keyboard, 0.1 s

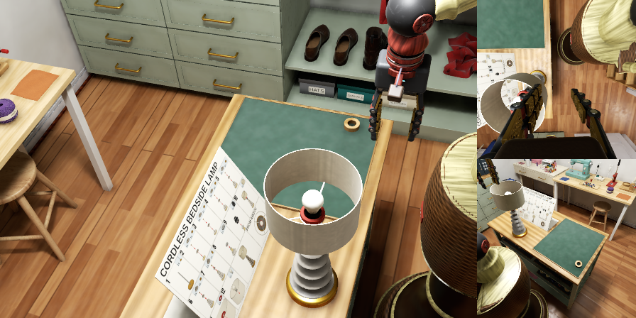R 238 834 795, 1 100 -1, 95 -1 -31, 57. Base. Camera 1383, -7 75 66, 100 9 0

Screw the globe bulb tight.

esc
